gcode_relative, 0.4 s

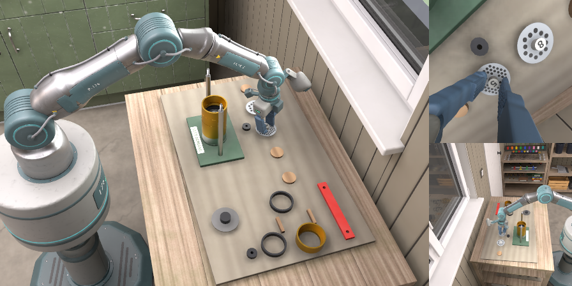R 726 203 41, 10 10 -99, 68 72 14, 28. Base. Camera 492 -837 1182, 3 64 -77, 100 -4 0

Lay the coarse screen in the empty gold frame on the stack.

G91 G1 X-1.6 Y-1.8 Z-5.4 A-0.1 B0.1 C0.0 S9.0
